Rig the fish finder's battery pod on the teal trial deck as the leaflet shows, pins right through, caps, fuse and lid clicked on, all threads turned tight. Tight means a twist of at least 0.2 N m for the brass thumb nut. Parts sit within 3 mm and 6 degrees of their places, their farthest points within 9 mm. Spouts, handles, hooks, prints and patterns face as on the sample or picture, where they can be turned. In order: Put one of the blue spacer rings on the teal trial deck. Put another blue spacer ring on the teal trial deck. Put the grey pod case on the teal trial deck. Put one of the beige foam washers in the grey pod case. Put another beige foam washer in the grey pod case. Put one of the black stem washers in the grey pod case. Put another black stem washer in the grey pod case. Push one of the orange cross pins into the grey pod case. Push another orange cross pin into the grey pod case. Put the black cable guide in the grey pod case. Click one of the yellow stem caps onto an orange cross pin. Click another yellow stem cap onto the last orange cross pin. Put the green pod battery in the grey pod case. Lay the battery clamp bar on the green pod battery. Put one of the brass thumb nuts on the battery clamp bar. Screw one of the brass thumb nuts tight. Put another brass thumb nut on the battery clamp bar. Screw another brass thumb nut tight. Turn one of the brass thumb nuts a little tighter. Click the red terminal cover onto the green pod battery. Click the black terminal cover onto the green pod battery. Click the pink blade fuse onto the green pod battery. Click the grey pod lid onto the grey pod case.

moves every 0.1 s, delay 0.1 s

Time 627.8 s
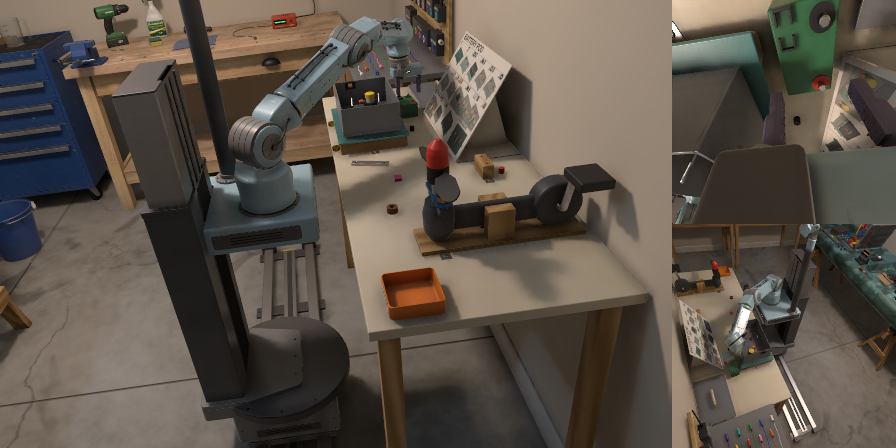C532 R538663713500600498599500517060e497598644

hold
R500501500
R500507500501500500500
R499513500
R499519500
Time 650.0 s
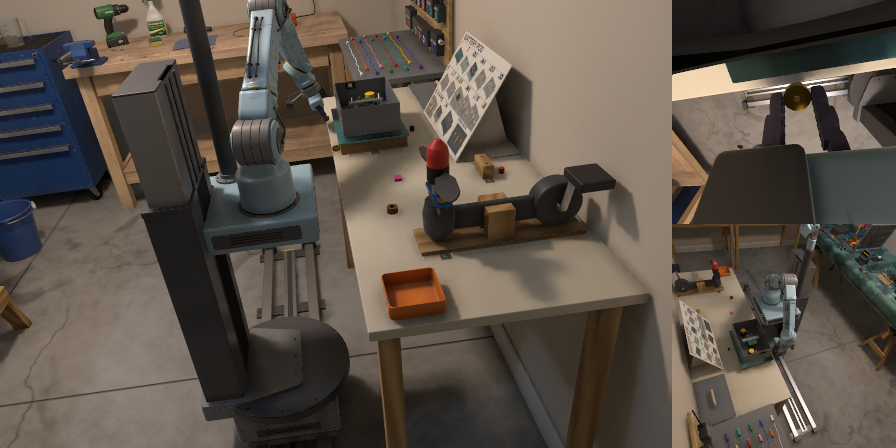C532 R471673710533594503514498401026e444568649

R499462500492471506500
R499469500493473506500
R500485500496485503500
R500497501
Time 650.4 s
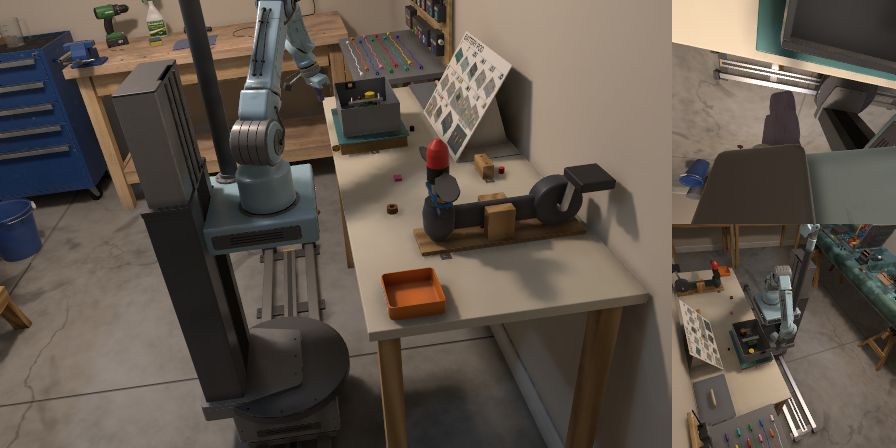C532 R470656710523597504554491416000e453560640

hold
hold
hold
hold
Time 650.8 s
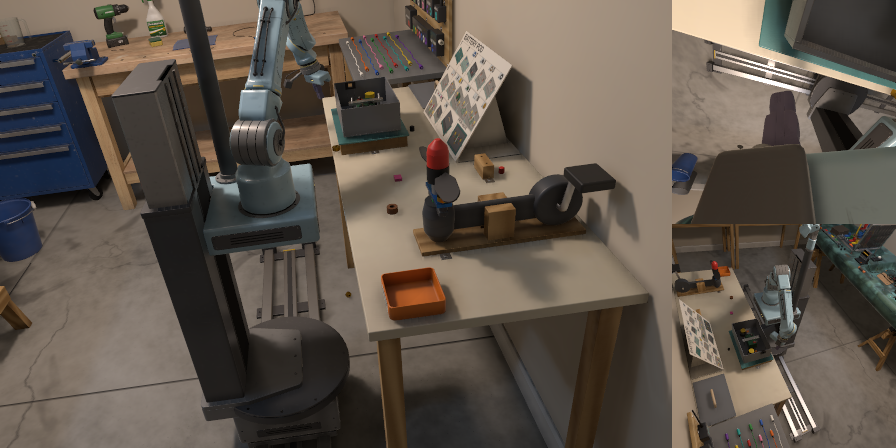C532 R470656710523597504555491417000e453560640

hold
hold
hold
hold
